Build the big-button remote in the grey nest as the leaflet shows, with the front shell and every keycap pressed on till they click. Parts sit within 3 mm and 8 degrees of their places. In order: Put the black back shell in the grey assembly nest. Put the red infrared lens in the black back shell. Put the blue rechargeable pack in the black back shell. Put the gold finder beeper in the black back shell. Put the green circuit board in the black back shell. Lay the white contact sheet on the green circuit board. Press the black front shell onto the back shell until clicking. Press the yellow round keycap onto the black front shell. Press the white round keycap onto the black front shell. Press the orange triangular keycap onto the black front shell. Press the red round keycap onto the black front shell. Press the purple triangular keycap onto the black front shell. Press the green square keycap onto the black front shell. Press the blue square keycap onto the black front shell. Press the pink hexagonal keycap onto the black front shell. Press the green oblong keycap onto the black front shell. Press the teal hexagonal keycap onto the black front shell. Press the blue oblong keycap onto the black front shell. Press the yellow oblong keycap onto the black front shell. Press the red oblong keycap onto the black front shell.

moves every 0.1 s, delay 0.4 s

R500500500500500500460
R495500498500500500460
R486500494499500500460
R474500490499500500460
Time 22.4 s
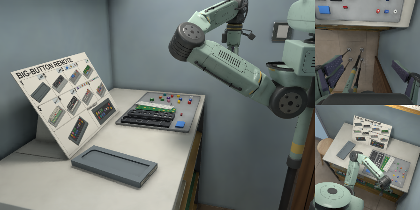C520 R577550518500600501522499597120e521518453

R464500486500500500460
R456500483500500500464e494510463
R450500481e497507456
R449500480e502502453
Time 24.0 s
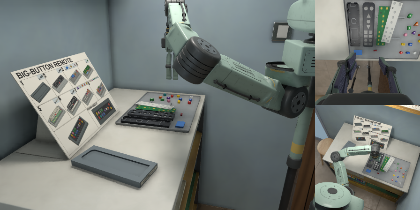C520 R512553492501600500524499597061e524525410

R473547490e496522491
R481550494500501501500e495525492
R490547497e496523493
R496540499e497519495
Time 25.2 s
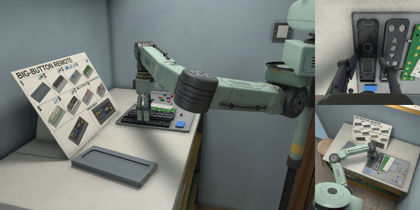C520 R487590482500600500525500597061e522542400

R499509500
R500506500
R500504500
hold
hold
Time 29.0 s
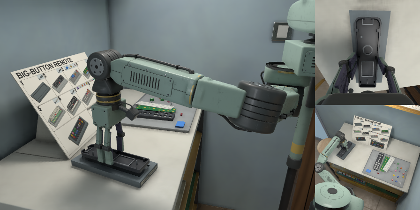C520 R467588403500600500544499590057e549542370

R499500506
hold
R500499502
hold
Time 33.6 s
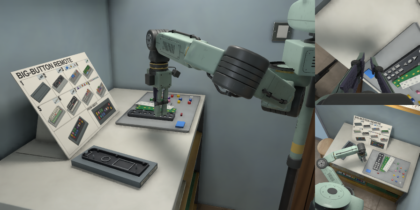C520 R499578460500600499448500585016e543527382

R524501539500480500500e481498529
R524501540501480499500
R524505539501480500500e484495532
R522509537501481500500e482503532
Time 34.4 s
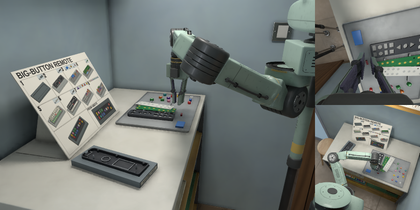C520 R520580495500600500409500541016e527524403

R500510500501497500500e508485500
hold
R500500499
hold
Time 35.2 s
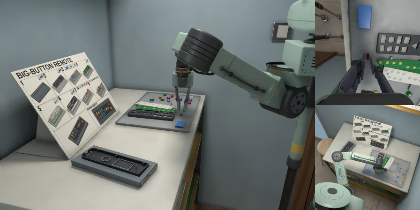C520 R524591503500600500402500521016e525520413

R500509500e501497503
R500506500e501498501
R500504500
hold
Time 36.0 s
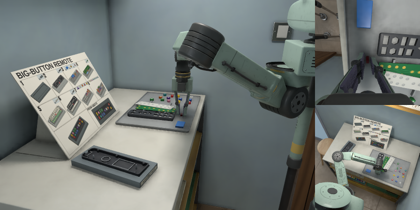C520 R524596503500600500402500519016e527517414

hold
hold
hold
hold
hold
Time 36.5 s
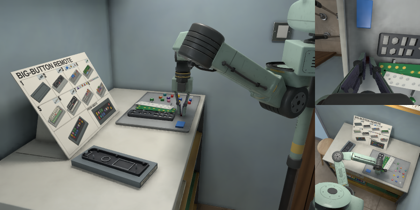C520 R524596503500600500402500519008e526517414

R500491500e499502498
R499480499e498507495
R494470493500501500500e495518489
R487466485500503500500e493527483
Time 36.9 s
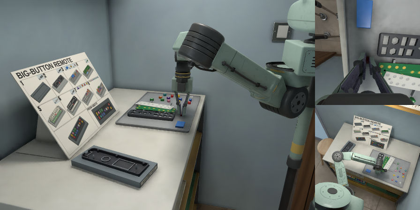C520 R524596503500600500402500519007e526517414

R476470474500503500500e499524476
R467478465499503500500e507514472
R463488459499503500500e512510469
R461494458499504500500e512510471
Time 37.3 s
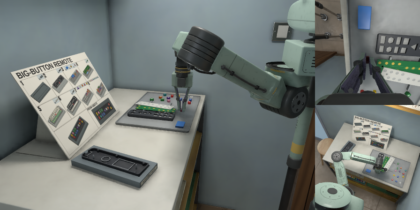C520 R523589502500600501402500520007e526520412

R461499458499504500500e513509473
R461500458499503500500e514503477
R461500457500503500500e514504478
R462500458500503501500e511506482
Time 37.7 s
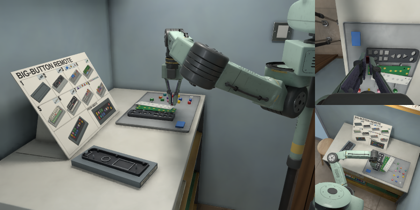C520 R514579491500600501403500524007e527528400

R461500457500504501500e509508485
R461500458499504500500
R461500457499503500500
R461501457499503501500
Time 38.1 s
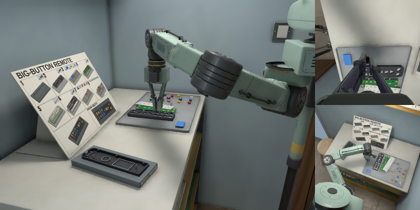C520 R496578471501600501404500529007e533530390

R462501459500503501500e501506496
R461500459500503501500e500502499
R461500459500503501500
R461500459499504501500
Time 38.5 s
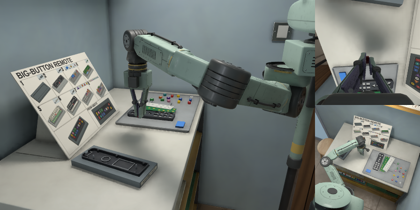C520 R480578453501600500406501534007e536534385

R461501459499504501500
R463503460499503501500e489503511
R467511465500503501500e490504510
R473519472500503501500
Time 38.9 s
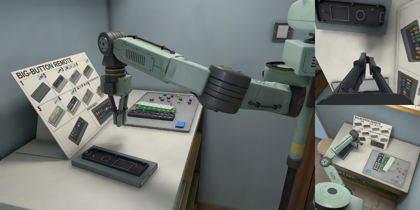C520 R464578436501600501407500538007e535537384

R483523484
R493520495499501501500
R498512500
R500505501
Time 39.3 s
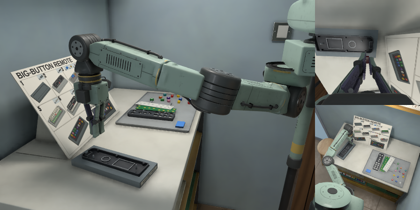C520 R450580419501600501409501542007e531539388

hold
hold
R500503501
R500506501
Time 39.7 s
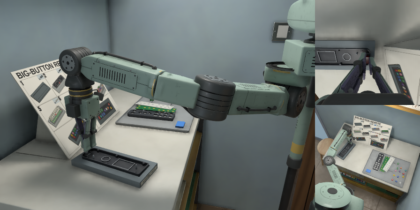C520 R445588415500600500410500544007e530543389

R500507501
R500505500
R500503500
R500502500
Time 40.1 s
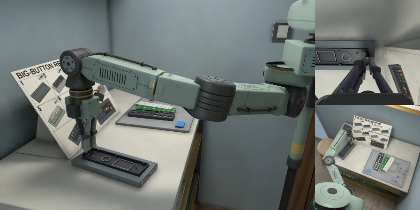C520 R446588415500600500410500544007e530543388

hold
hold
R500500500
hold
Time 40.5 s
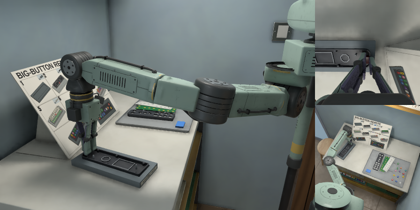C520 R446591415500600500410500544007e530545388

hold
hold
R500500500500500500510
R500500500500500500505
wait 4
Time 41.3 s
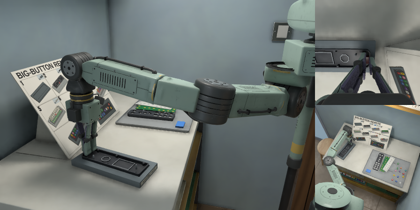C520 R446591415500600500410500544008e530545388

R500491500500500500540
R501481501500502500540
R508473506500507500540
R517472513500512500540e507485496
R527479522500516500535e512486490
R536487528500519500500e514491486
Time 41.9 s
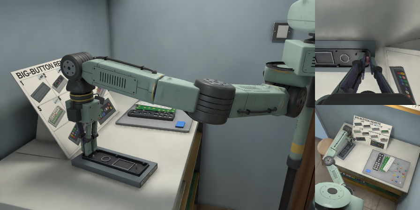C520 R446591415500600500410500544012e530544388

R540495531500519499500e514498485
R542498533500519499500e512500487
R542500533501519499500e509501490
R541501533501520499500e508500492
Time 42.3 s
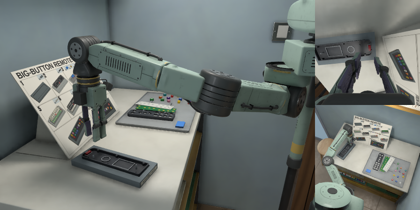C520 R452580421500600500418500557040e533539386

R542501533501520499500e510488495
R542500534500519499500e509485497
R542500533500519499500e504491500
R542500534501520499500e500498501
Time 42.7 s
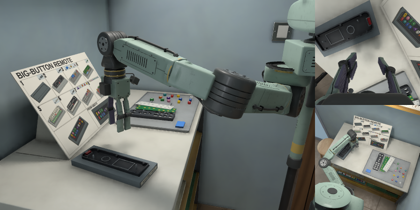C520 R466578432499600499433500575058e538538381

R541501533501519499500e497500503
R541500534501519499500e494500506
R541500533501519499500e492500508
R541501533500520499500e490500510
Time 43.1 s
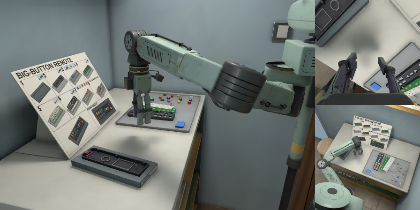C520 R485578448499600499460500592058e541534379

R541504533500519499500e487501513
R539509532500519499500e485503515
R532518526501517499500e487506512
R524525519501515499500e487513510
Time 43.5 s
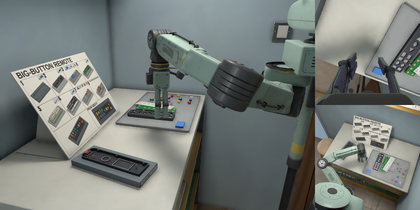C520 R502578461499600500486500599058e540533381

R513525510501511499500e491514505
R505520504500506499500
R500512501
hold
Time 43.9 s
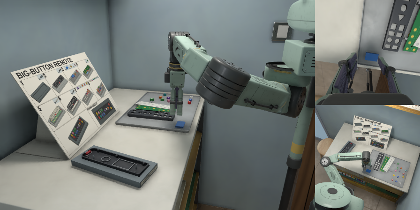C520 R518582474499600500513501599058e534534387

R500500500501500500500
hold
hold
R500505499500501500500
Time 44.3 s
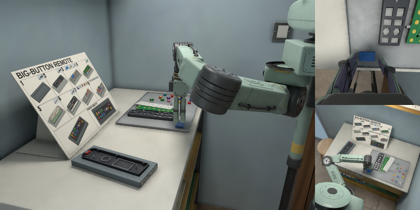C520 R521591477500600499523501597058e531538388

R500510498
R500512498500501500500
R499510499
R500506500
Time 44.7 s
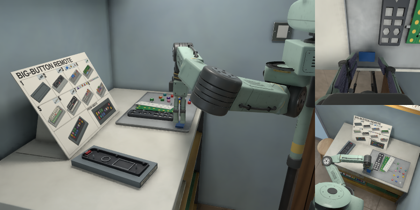C520 R521591477500600500523500597058e532539388

R500503500
hold
R500501500
R500500500500500500483
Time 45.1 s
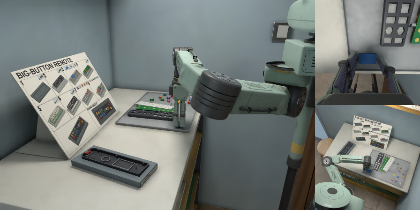C520 R521595476500600500524500597058e532541387

hold
R500500500
hold
hold
hold
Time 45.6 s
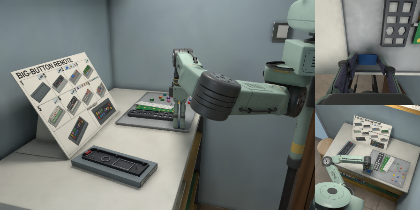C520 R521596476500600500524500597058e532541387

hold
hold
hold
hold
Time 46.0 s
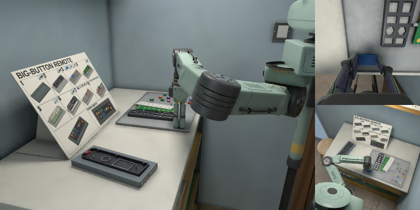C520 R521596476500600500524500597050e531542387

hold
R500500500500500500490
hold
hold
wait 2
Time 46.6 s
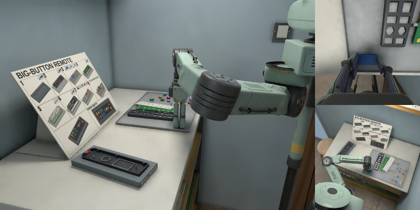C520 R521596476500600500524500597049e531541387

R500492500500499500500
R499482499500497500500
R496472495500493500500
R492468488500488500500e512483493
R486472478500484500500e519484485
R480477468500481500500
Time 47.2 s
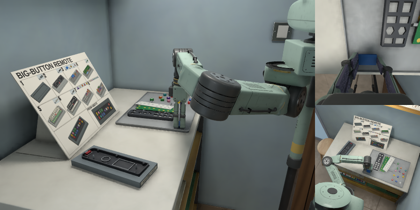C520 R521595476500600500524500597049e532541387

R476485462500480499500
R475491460499480500500
R474496459499481500500
R474499458499481500500e522500482
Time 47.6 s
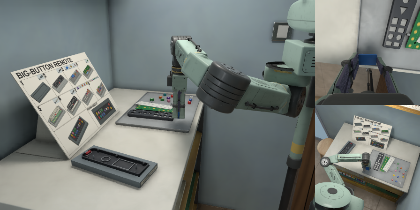C520 R519584473500600500512500599049e536535384

R474501459500481500500e520500485
R474500459499481501500e518500487
R474500459499480501500e515501489
R474500460499481500500e513500491
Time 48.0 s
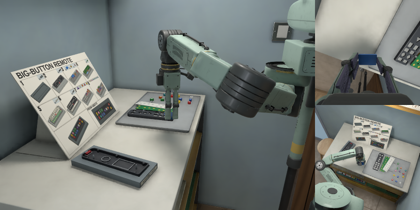C520 R509578457500600500484500599049e545535375

R474500459500481500500e511500493
R474500459500481500500e509499495
R474500459499481501500
R474500459499481501500
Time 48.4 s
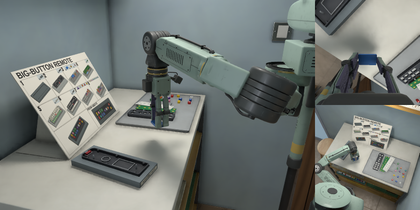C520 R497578438500600500455500589049e553536370

R474502459499481501500
R475505461499481500500
R479512468499483500500e499503500
R484519475499485501500e501505498
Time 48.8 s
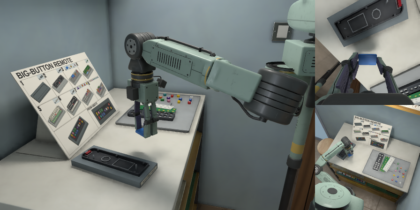C520 R487579421501600501432500574049e556536367

R491522485499489501500e501508497
R496519495500494501500e501508497
R499511500
hold
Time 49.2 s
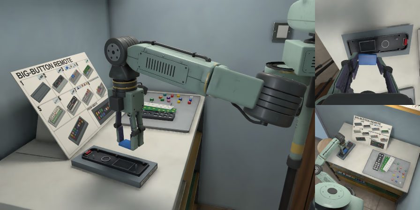C520 R477581405501600501416501554049e556537367

R500500501500500500500
hold
R500500500
R500503499
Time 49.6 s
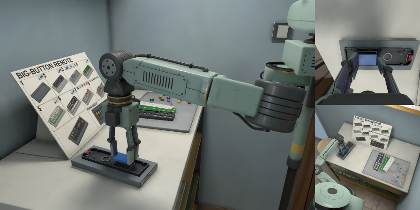C520 R474588401500600500410500544049e556540366

R500506499
R500507500
R500505500
R500504500
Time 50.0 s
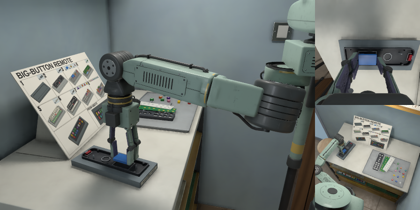C520 R474588401500600500410500544049e556540366

R500504500
R500503500
R500502500
R500502500
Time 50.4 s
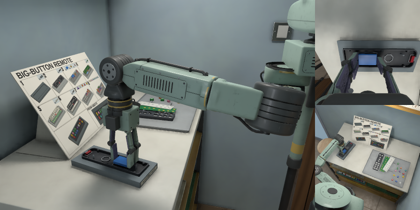C520 R474591401500600500410500544049e556541366

R500502500
hold
hold
hold
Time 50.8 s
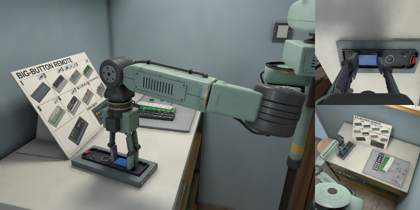C520 R474592401500600500410500544049e556542366

R500500500500500500510
R500500500500500500505
hold
hold
hold
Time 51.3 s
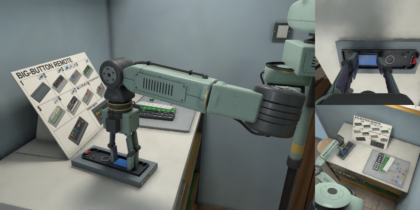C520 R474592401500600500410500544049e556542366

hold
R500491500500500500460
R500480502500502500460
R502471512500507500460
R504468525500512500466e493483509
R507476541500516500500e488485512
